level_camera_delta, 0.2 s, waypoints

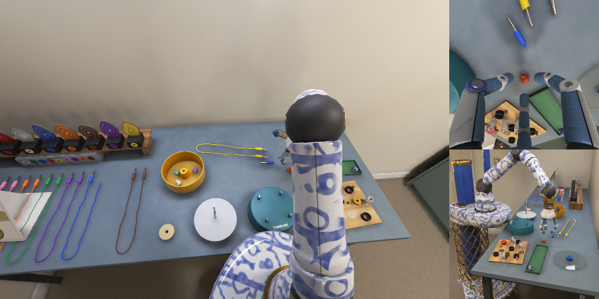R 281 674 471, -1 100 0, 88 1 48, 41, tips 0 -28 147, 25 14 146, -25 15 147. Base. Head 19 52. Camera 753, 0 79 61, 100 0 0

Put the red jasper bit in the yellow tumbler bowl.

R505511497501499501501t500499500i500500500m500500500 B500500500
